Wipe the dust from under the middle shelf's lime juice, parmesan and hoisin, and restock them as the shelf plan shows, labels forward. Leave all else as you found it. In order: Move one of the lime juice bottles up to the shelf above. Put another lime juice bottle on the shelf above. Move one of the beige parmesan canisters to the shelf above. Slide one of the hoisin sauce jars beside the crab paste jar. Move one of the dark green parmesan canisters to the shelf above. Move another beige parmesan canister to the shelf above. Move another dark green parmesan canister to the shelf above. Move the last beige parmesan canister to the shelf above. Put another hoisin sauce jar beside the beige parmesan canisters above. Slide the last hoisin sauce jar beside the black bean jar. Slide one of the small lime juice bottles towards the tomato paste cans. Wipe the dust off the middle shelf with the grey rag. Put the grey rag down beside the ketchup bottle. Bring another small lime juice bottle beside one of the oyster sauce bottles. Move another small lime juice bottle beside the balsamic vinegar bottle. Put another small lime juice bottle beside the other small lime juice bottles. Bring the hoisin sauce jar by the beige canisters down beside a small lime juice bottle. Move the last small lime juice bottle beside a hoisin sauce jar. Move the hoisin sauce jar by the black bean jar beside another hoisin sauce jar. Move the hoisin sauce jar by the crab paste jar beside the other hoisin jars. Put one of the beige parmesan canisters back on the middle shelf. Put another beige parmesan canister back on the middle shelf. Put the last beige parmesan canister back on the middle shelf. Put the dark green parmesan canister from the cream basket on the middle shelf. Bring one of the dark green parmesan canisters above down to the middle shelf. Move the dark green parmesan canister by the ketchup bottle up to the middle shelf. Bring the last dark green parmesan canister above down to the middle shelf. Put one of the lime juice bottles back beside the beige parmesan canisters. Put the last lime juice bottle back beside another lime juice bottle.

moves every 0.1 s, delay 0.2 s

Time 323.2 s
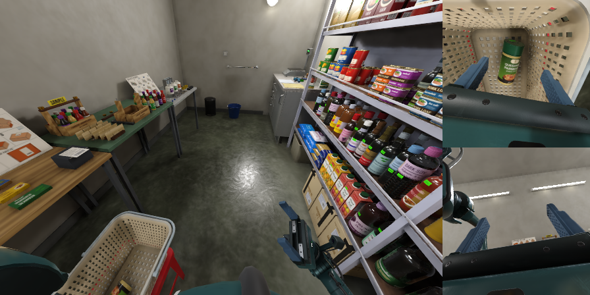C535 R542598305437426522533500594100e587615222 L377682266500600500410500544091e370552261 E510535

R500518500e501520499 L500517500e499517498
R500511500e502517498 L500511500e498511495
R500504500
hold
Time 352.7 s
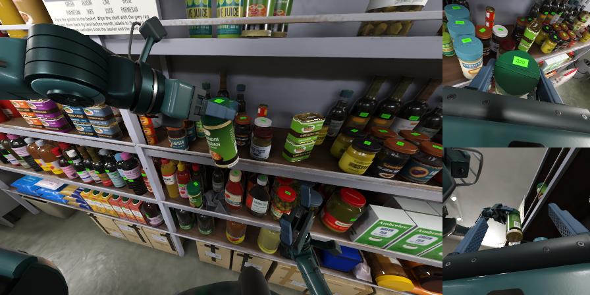C535 R546579304471404506567485573105e567620226 L490530330564545563573492432066e384512280 E510535

L449501521498482504500
L452501522498481504500
L455502523499481504500
L459503524499481503500e497502494
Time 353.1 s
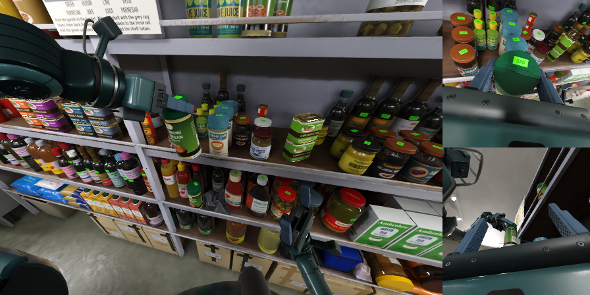C535 R546579304471404506567485573105e567620226 L471531337545549574587494451066e377521273 E510535

L463504524498480502500e500497498
L467503523498481502500
L470505524498481503500
L472506524498481502500
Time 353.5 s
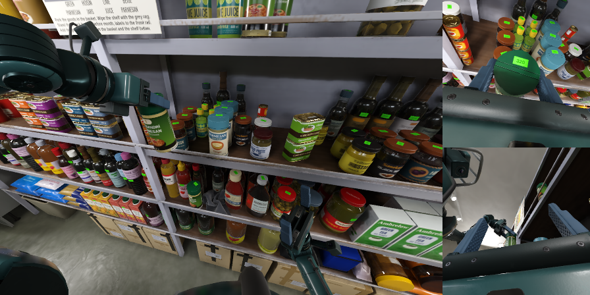C535 R546579304471404506567485573105e567620226 L454533348520553582598496478066e376521272 E510535

L475507523498481501500
L478508524499481501500
L481509524499481501500
L485510524499482501500e518483518
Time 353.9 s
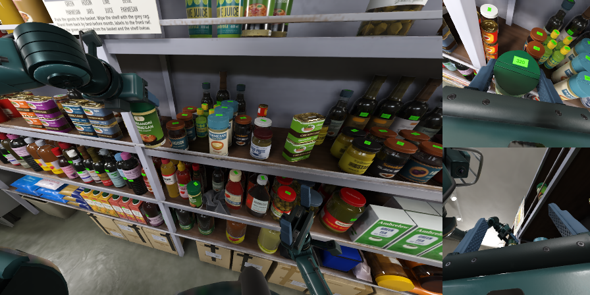C535 R546579304471404506567485573105e567620226 L442537358494556583600498508066e380517277 E510535

L489510524499483501500
L492511523499484500500
L496512523500485500500
L500511521500488500500
